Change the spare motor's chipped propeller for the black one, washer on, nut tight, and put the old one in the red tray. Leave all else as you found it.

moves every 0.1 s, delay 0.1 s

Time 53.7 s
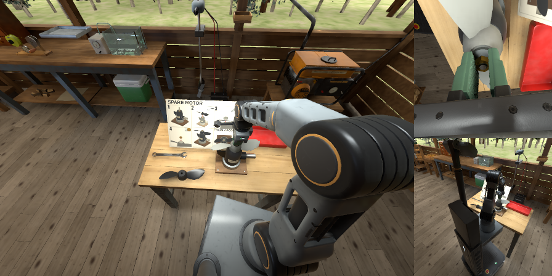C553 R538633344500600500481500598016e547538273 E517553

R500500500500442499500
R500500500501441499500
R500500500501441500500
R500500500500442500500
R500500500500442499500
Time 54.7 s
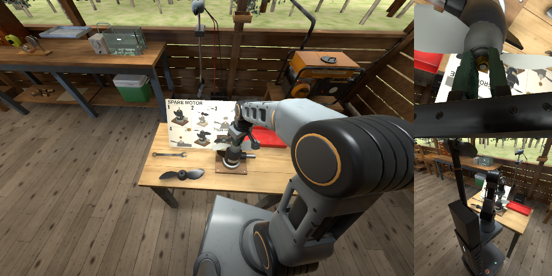C553 R538633344500600500438500421016e547538273 E517553

R500500500501441499500
R500500500500442499500
R500500500500442499500
R500500500501442500500
R500500500501441500500
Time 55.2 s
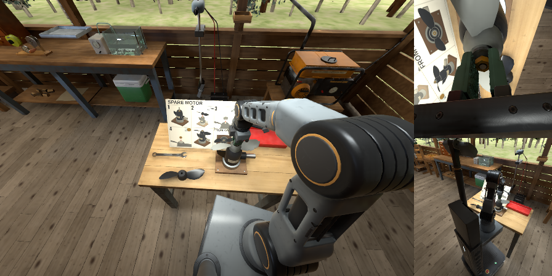C553 R538633344500600500541500409016e547538272 E517553

R500500500500441499500
R500500500500442499500
R500500500501442500500
R500500500501445500500
R500500500500465500500
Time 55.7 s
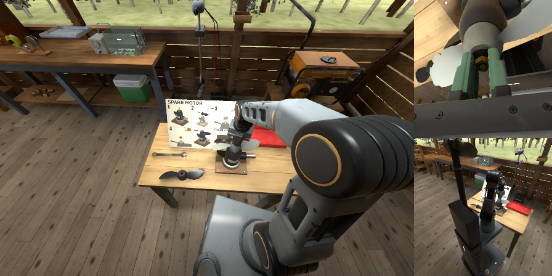C553 R539633344500600500598500482016e547538272 E517553

hold
hold
R500500500500500500500
R500500500500500500510
hold
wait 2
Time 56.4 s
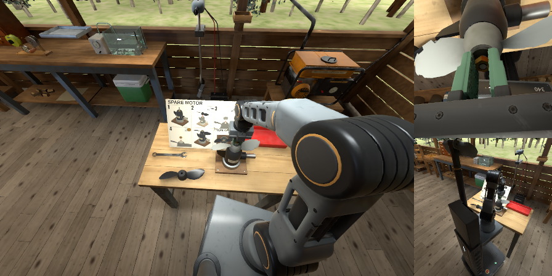C553 R538633344500600500600500492021e547538272 E517553

hold
hold
R500500500500504500500
R500500500500523500500
R500500500500544500500
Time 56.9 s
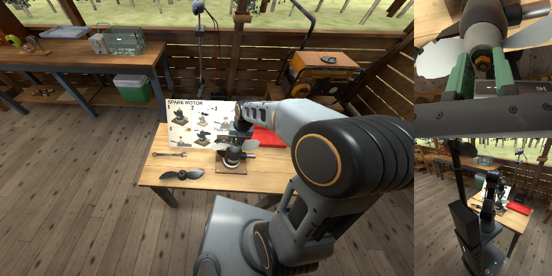C553 R538633344500600500598500478026e547538272 E517553

R500500500500554500500
R500499500500556500500
R500499500500556501500
R500500500500556501500
R500500500499556501500
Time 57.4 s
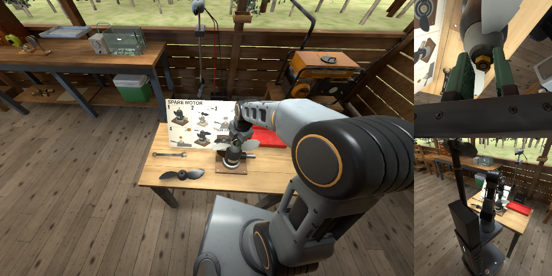C553 R538632344500600500532500405026e547538272 E517553

R500500500499556500500
R500500500500556500500
R500500500500556500500
R500500500500556501500
R500500500500556501500
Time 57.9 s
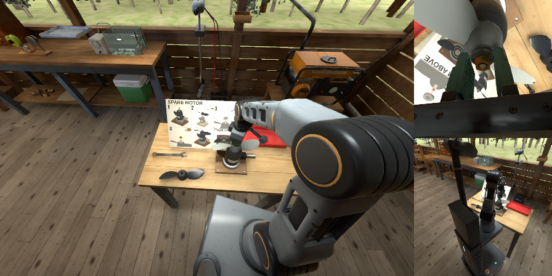C553 R538632344500600500434500425026e547538272 E517553

R500500500499557501500
R500500500499557501500
R500500500500556500500
R501500500500555500500
R500500500500556501500
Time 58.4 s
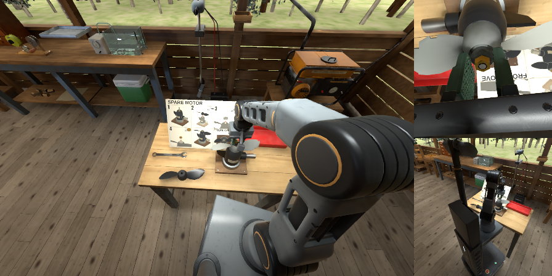C553 R538632344500600500402500520026e547538272 E517553

R500500500500556501500
R500500500499556500500
R500500500499553500486
R500500500500533500500
R500500500500512500500
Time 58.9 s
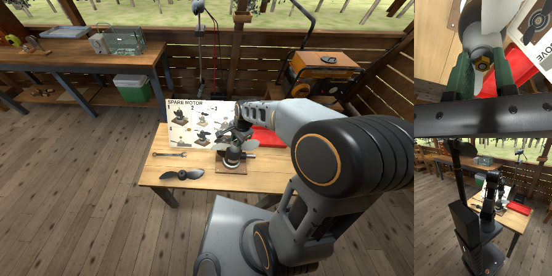C553 R538633344500600500456500590026e547538272 E517553

hold
hold
hold
R500500500501496500500
R500500500501476500495
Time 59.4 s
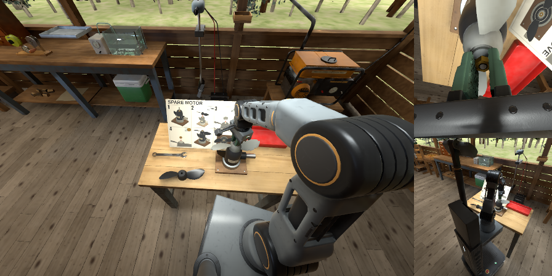C553 R538633344500600500455500589016e547538272 E517553

R500500500500454500500
R500500500500444500500
R500500500500441500500
R500500500500441500500
R500500500500441499500
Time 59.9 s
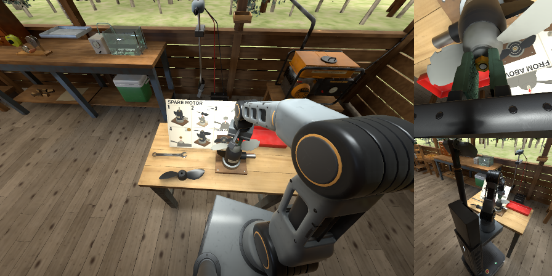C553 R538632344500600500400500501016e547538272 E517553

R500500500501441499500
R500500500501441500500
R500500500500441499500
R500500500500441499500
R500500500500441500500
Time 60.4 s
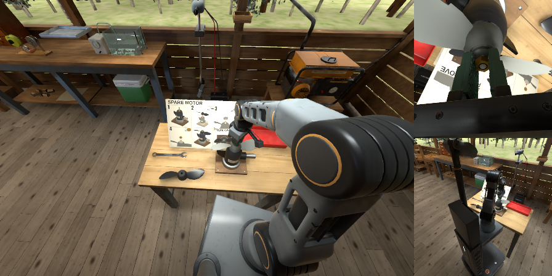C553 R539632344500600500445500417016e547538272 E517553

R500500500501441500500
R500500500501441499500
R500500500501441499500
R500500500500441500500
R500500500500441500500
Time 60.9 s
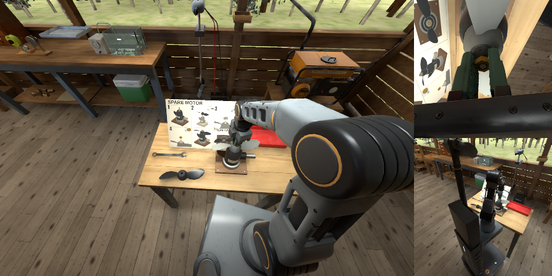C553 R538632344500600500558500419016e547538272 E517553

R500500500501441499500
R500499500501445499500
R500498500500466500500
R500497500500488500500
R500498500500498500500
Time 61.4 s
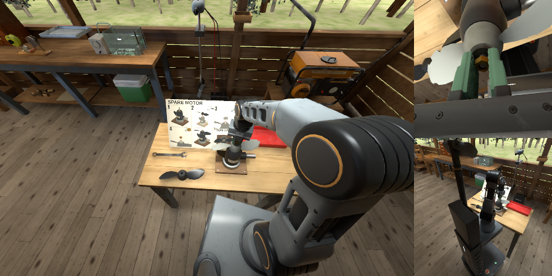C553 R538632344500600500595500469016e547538272 E517553

hold
hold
R500493500
R503486500
R513486499
R525491499
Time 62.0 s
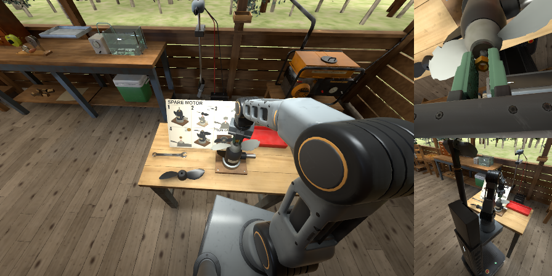C553 R541627344500600500595500469016e548537270 E517553

R539494499500504500500
R549497498500508500500
R554502497500514500500
R555508498500519499500
R554515498499523499500
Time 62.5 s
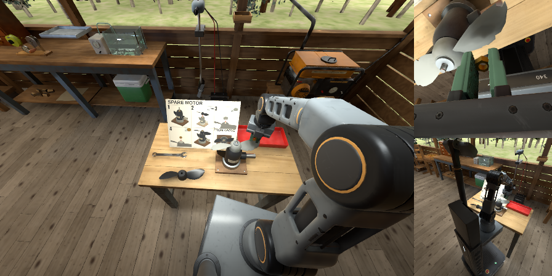C553 R566627342499600500587501451016e553537269 E517553

R552521499499525499500
R548529499500525499500
R543536500500523499500
R536543500500519499500
R529548501500514499500
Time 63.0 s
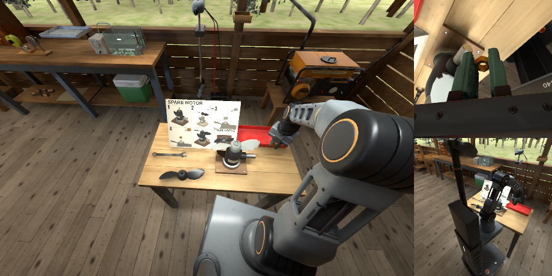C553 R588641341500600499562500422016e563542280 E517553

R522552501501508499500
R516554501
R511555500500501500500
R507554500
R504547501
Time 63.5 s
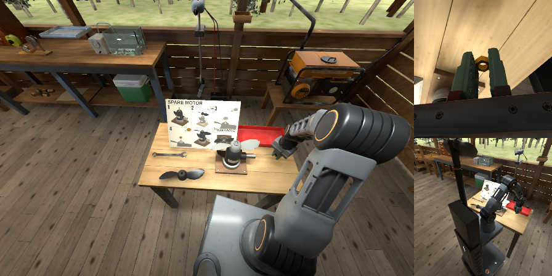C553 R598672341500600499554500416016e574555296 E517553

R501538501
R500528500
R500519500
R500512500
R499508500
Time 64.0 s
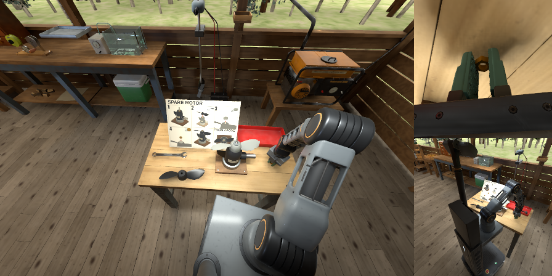C553 R598685341500600500554500416016e578564303 E517553

R499504500
hold
hold
R500500500500500500513
hold
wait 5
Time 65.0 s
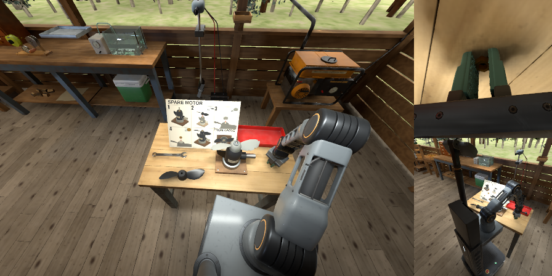C553 R598687341500600500554500416024e578564303 E517553

hold
hold
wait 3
R500491500
R500480501501500499500
R499467504502501497500
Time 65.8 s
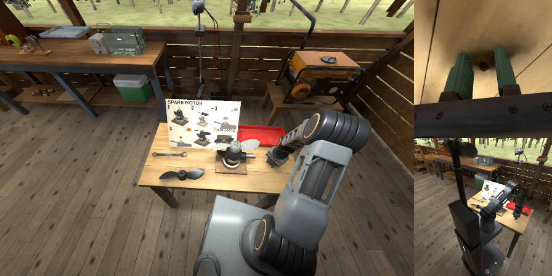C553 R598684341500600500554500416029e576561301 E517553

R498458507502501495503
R495450512503501493500
R492447515505501491507
R487448517506501490500
R481449517506501488511
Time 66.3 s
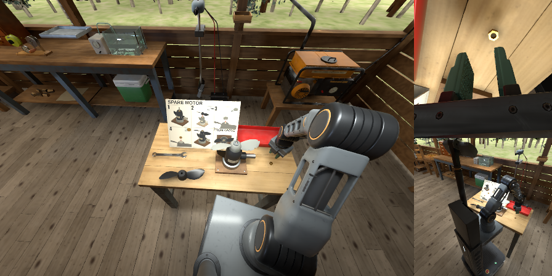C553 R596659347513599507552499415034e565547289 E517553

R475452515507502487500
R470454512508502486504
R464459508508502486500
R459464504509502486500
R454469499509502486500
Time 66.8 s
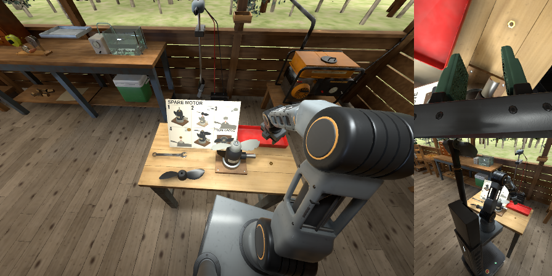C553 R580635354538590519549498413044e551539275 E517553

R452474494508502486500
R450480490508502486500
R449486487508502487500
R452493484507502489500
R457498484506501490500
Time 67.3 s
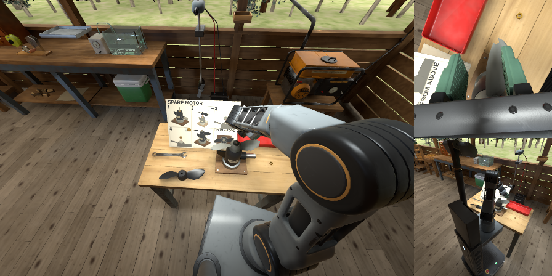C553 R551623349562572531546499411044e542537269 E517553

R468503487505501492500
R480507491503501495500
R492506496501501498500
R498503498
hold
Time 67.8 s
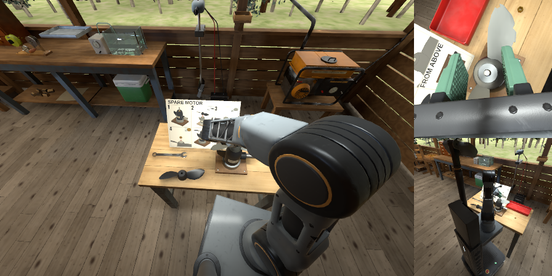C553 R541624345569564535545500411044e538538270 E517553

hold
R501506501
R501511501500500500497
R501514500
R500514499
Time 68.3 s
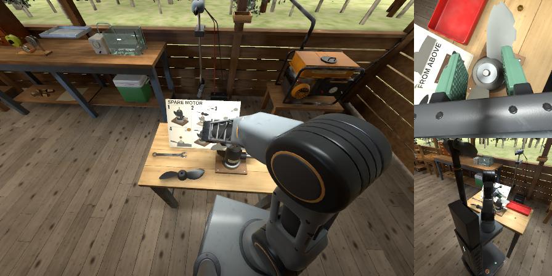C553 R542628345569564534545500410043e536539273 E517553

R500512500
R500508500
R501504500
hold
R500500500
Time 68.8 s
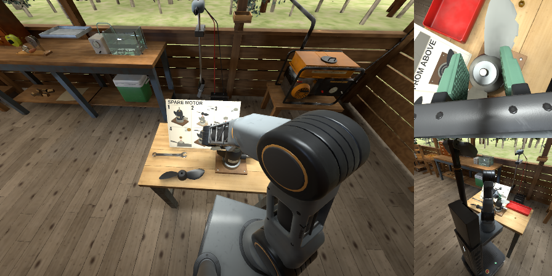C553 R542632345569564535545500411041e535540275 E517553

hold
R500500500500500500479
hold
hold
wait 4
R500501500
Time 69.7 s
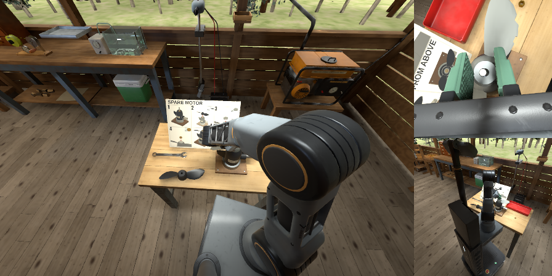C553 R542631345569564535545500411027e535540275 E517553

hold
hold
R500494500499500500491
R500487500
R499483501500500500500
R496485504
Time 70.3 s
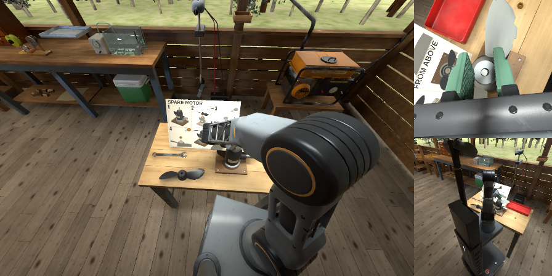C553 R541626346569564534545500411027e536539272 E517553

R486491511
R476497518
R465502525
R458506529
R455512528500497501500
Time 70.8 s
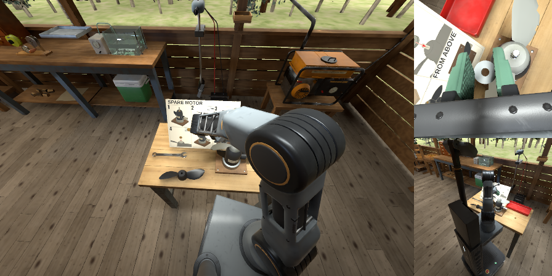C553 R527626356569564534544499410027e529544281 E517553

R454518526500493501500
R455524523500488501500
R457531519500483501500
R463539511500480501500
R469545504501479501500
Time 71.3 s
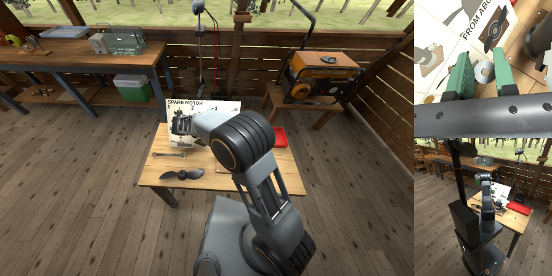C553 R503643368557565550567499426027e516556291 E517553

R477549497501482500500
R484552491501487499500
R492554488501493500500
R497553487
R499546490
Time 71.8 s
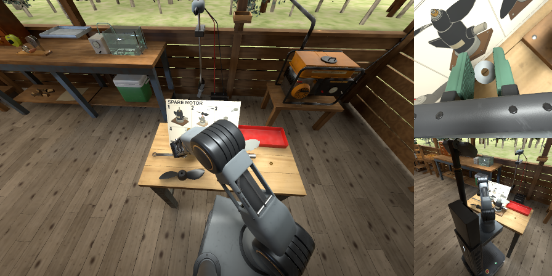C553 R496670363548564560578500437027e506568296 E517553

R500538494
R501528497
R501520498
R500513499
R499508500
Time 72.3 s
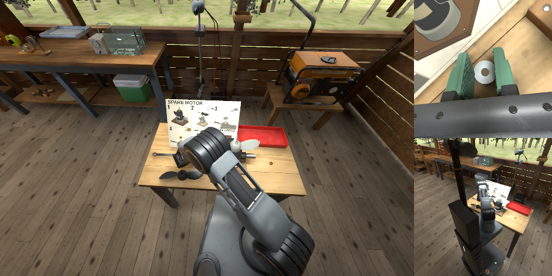C553 R497682362548564560578500437027e501578299 E517553

R500504500
hold
hold
R501500500499500500517
hold
hold
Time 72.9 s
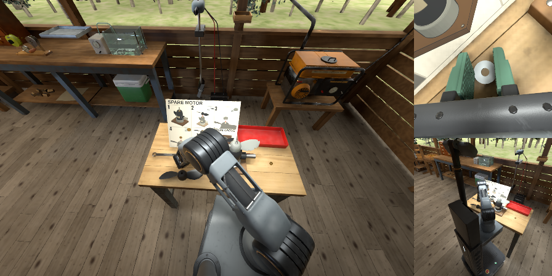C553 R496683362548564559578500437027e501578300 E517553

R500500500
hold
hold
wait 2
R500491500
R500481500
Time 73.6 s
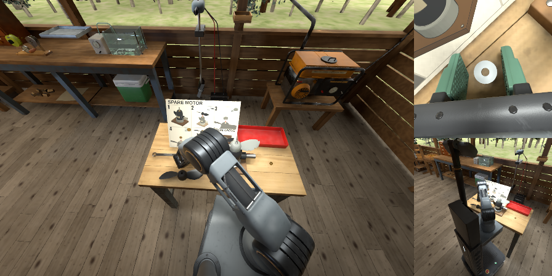C553 R497683362548564559578500437044e502577299 E517553

R498472502
R495468506500500501506
R490461513499503506500
R487455520497508512516
R489450521495513519500
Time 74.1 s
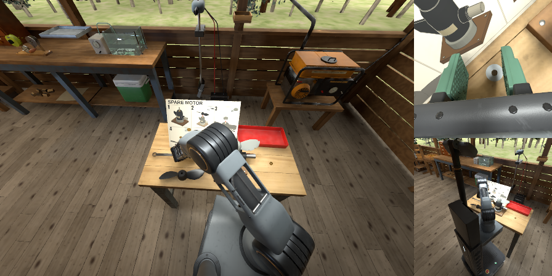C553 R493666366546568557576504435048e508566295 E517553

R495448517494517523517
R505446509492520525500
R515448501490522525510
R525452493489522523500
R533457486488522521500
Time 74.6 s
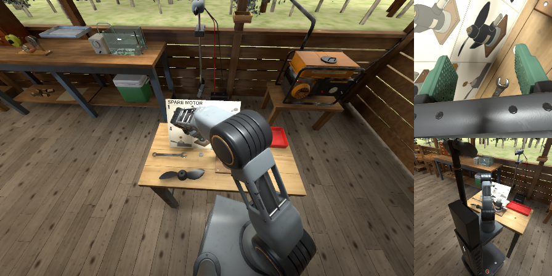C553 R497635370525592531538520410078e524551290 E517553

R539464480488521518500
R543471476488520515500
R547478472489518511500
R549484470490515509500
R549494469491512507500
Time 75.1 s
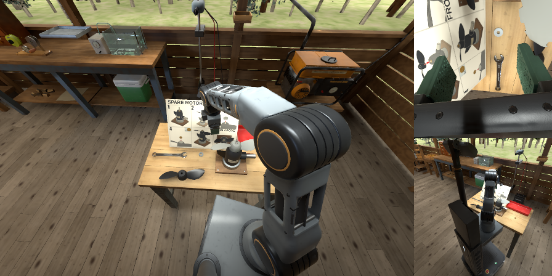C553 R520620357504600507501507400078e540540277 E517553

R547504469493509505500
R540515473495505502500
R531524480
R519526488499501499500
R509522494
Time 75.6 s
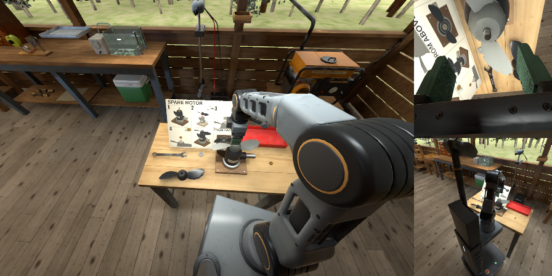C553 R537627345499600500492500400078e547537271 E517553

R503513497
hold
hold
hold
R500509500500499500495
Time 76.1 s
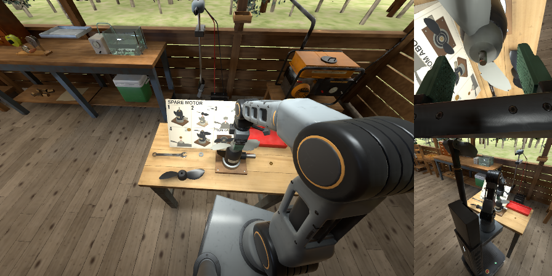C553 R538631344500600500492500400078e547538272 E517553

R500519500500499500493
R500525500
R500525500
R500520499
R500513500
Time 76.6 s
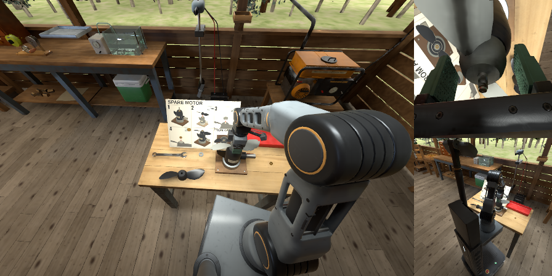C553 R538643344500600500493500400071e546540278 E517553

R500506500
hold
hold
R500500500500499500460
R500500500500499500460
R500500500500500500460
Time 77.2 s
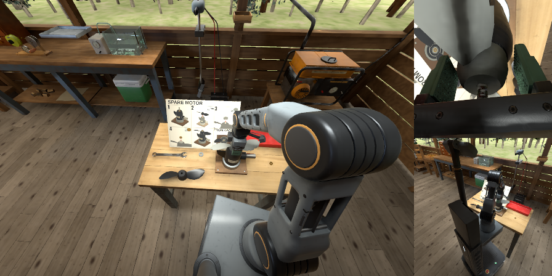C553 R538644344500600500494500400071e546540279 E517553

R500500500500501500460
R500500500500500500460
R500500500500500500490
R500500500500500500490
R500500500500500500490
hold
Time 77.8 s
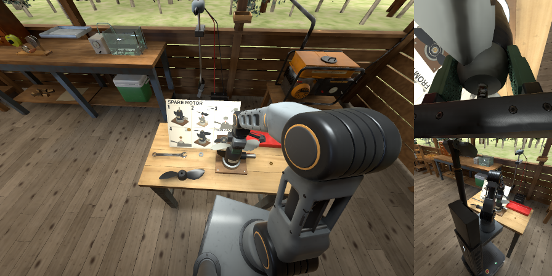C553 R538644344500600500493500400056e546540279 E517553

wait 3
R500491500
R500481500
R500473500
R500471500
R501471500
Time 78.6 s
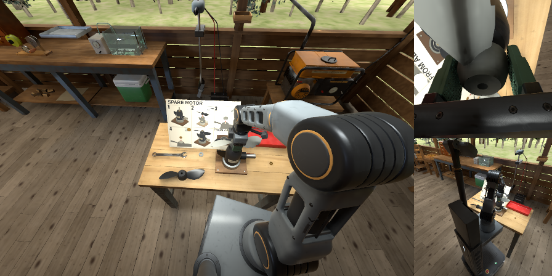C553 R538634344500600500493500400056e547538273 E517553

R502473501
R511480509
R521489517
R532498527
R540504533500501499500
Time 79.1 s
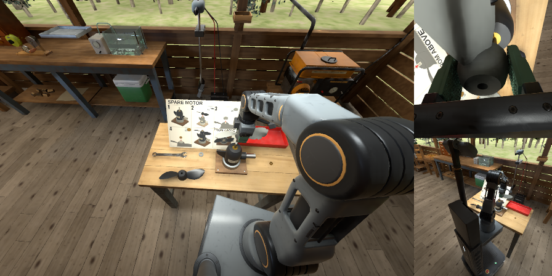C553 R547626351499600500493500400056e549539275 E517553

R544510535
R544516536
R543521535501501500500
R542525534
R540529533
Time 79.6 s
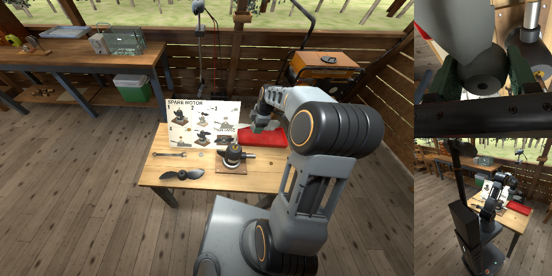C553 R572636370499600500492500400056e557549293 E517553

R538531531500501499500
R537534530
R536536529
R533538526
R528537522
